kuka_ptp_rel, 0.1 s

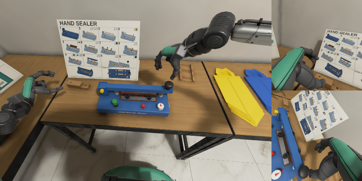R joints 113 52 -105 115 79 -49 28, 507 -84 173, 0 0 -100, 76 65 0, 60, tips 15 10 124, 24 84 125, 6 84 125, -10 40 66, -22 39 60. L joints -53 63 31 123 -57 -23 170, 473 400 117, 75 -41 -52, -64 -63 -43, 60, tips 15 -9 124, 23 -84 125, 6 -84 125, -10 -40 66, -21 -39 59. Torso joints 213. Base. Head 4 43. Camera 151 7 495, 61 6 -79, 8 -100 -1

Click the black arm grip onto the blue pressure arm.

R: PTP_REL {A1 0.32, A2 3.13, A3 -0.19, A4 -0.28, A5 3.81, A6 0.36, A7 -6.13}
R: GRIP(59.6)
L: PTP_REL {A1 0.51, A2 0.14, A3 -0.82, A4 -0.41, A5 -0.53, A6 -0.10, A7 0.41}
SET_torso({t1 2.0})
